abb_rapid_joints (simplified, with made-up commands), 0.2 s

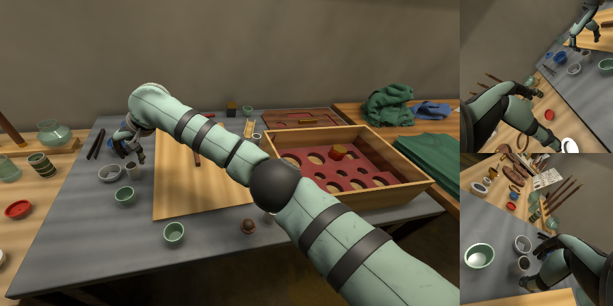R joints 95 10 -42 50 84 -81 17, 659 120 87, -1 -1 -100, 57 82 -1, 46, tips 13 10 104, 18 69 105, 4 69 105. L joints 41 93 -1 118 107 -93 68, 520 360 190, 0 -1 -100, -100 0 0, 81, tips 13 10 103, 18 -89 104, 3 -90 105. Torso joints 119. Base. Head -14 26. Camera 243 -20 465, 70 -23 -68, -24 -97 8
T_ROB_R: MoveAbsJ [95.3,10.5,-41.7,50.4,83.8,-80.8,17.4], v10, fine, tool0;
T_ROB_R: g_MoveTo 45.9;
T_ROB_R: Set_thumb [12.6,10.2,104.4];
T_ROB_R: Set_index [17.6,68.6,105.3];
T_ROB_R: Set_middle [3.6,68.9,105.2];
T_ROB_L: MoveAbsJ [40.9,92.8,-1.3,117.9,106.8,-93.2,68.4], v10, fine, tool0;
T_ROB_L: g_MoveTo 80.6;
T_ROB_L: Set_thumb [12.7,10.3,103.3];
T_ROB_L: Set_index [17.8,-89.1,104.3];
T_ROB_L: Set_middle [3.5,-89.5,105.2];
Set_torso [119.4];
Set_base [0.0,0.0,0.0];
Set_head [-14.4,25.7];

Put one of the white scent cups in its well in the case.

T_ROB_R: MoveAbsJ [96.7,7.9,-41.1,45.4,83.9,-78.5,12.1], v100, fine, tool0;
T_ROB_R: g_MoveTo 46.2;
T_ROB_R: Set_thumb [12.5,10.1,104.4];
T_ROB_R: Set_index [17.5,69.1,105.3];
T_ROB_R: Set_middle [3.6,68.5,105.1];
T_ROB_L: MoveAbsJ [41.1,92.7,-1.4,117.9,106.8,-93.2,68.4], v10, fine, tool0;
